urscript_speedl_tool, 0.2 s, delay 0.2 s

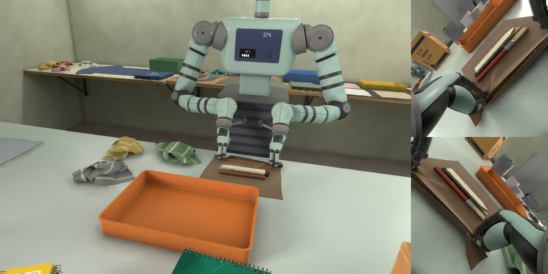R 84 458 947, 0 100 0, -24 0 -97, 0, tips 12 39 102, 17 47 104, 4 46 104. L 267 458 899, 0 100 0, 24 0 97, 0, tips 11 -38 102, 17 -46 104, 2 -45 104. Base. Camera 470, 1 37 93, 100 -3 0

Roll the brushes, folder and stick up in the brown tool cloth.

speedl(in_tool([-0.003, 0.020, -0.046, 0.01, -0.03, 0.00]), a=5) # right
rq_move(255) # right
set_thumb([0.000, 0.000, 0.000]) # right
set_index([0.000, 0.000, 0.000]) # right
set_middle([0.000, 0.000, 0.000]) # right
speedl(in_tool([-0.001, -0.015, -0.047, -0.04, -0.03, 0.00]), a=5) # left
rq_move(255) # left
set_thumb([0.000, 0.000, 0.000]) # left
set_index([0.000, 0.000, 0.000]) # left
set_middle([0.000, 0.000, 0.000]) # left
set_base([0.000, 0.000, 0.00])
